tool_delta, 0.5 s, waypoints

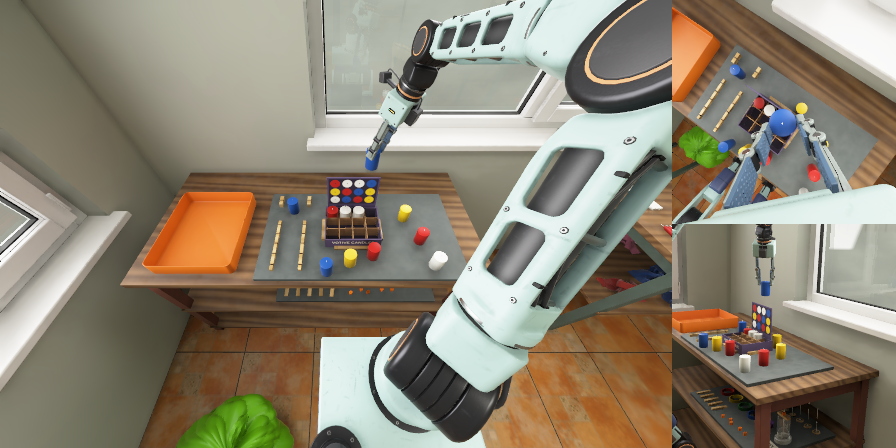R 125 391 600, -24 95 21, 65 0 76, 43. Base. Head 0 52. Camera 736, 0 78 62, 100 0 0

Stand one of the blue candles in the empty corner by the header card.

R450499561492500525496
